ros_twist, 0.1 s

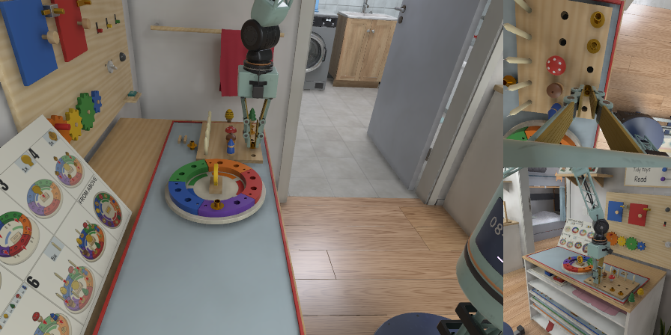R 585 -563 51, 0 0 -100, -100 0 0, 14. Base. Camera 669 435 557, -7 -85 -52, -100 5 6

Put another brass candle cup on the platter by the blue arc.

twist: {linear: {x: 0.013, y: 0.022, z: 0.110}, angular: {x: 0.00, y: 0.00, z: 0.00}}
gripper: {position: 0.008}
cmd_vel: {linear: {x: 0.000, y: 0.000}, angular: {z: 0.00}}
